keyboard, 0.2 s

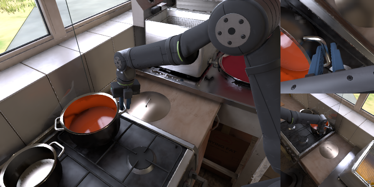R -100 554 581, -13 99 -4, 93 14 33, 17. Camera 659, -4 64 77, 100 6 0

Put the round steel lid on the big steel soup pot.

> d7 r34 w5
